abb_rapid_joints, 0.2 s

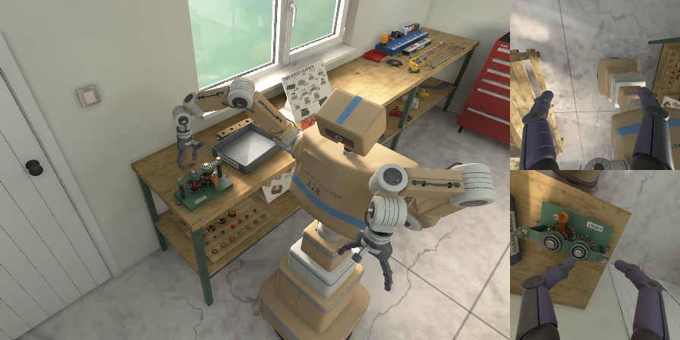R joints 149 14 129 89 32 55 139, 354 -553 243, 1 -1 -100, 95 30 1, 60, tips 0 -39 146, 0 38 146. L joints 164 24 -133 98 -84 61 -128, 328 282 367, 0 0 -100, 0 -100 0, 126, tips 0 75 146, 0 -74 147. Torso joints 453. Base. Camera 876 429 1151, -51 -55 -66, -73 68 0
T_ROB_R: MoveAbsJ [149.2,13.7,128.8,88.7,31.7,54.9,139.0], vmax, fine, tool0;
T_ROB_R: g_MoveTo 60.5;
T_ROB_R: Set_thumb [0.0,-38.8,145.8];
T_ROB_R: Set_index [0.0,38.2,146.3];
T_ROB_L: MoveAbsJ [164.4,23.6,-132.9,98.2,-83.9,61.1,-128.4], vmax, fine, tool0;
T_ROB_L: g_MoveTo 126.1;
T_ROB_L: Set_thumb [0.0,74.6,146.0];
T_ROB_L: Set_index [0.0,-74.1,146.5];
Set_torso [452.7];
Set_base [0.0,0.0,0.0];

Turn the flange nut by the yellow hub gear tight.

T_ROB_R: MoveAbsJ [151.9,11.6,127.8,90.8,32.1,56.8,139.0], vmax, fine, tool0;
T_ROB_R: g_MoveTo 60.1;
T_ROB_R: Set_thumb [0.0,-38.6,145.7];
T_ROB_R: Set_index [0.0,38.4,146.2];
T_ROB_L: MoveAbsJ [164.4,23.6,-132.9,98.1,-83.9,61.1,-128.4], vmax, fine, tool0;
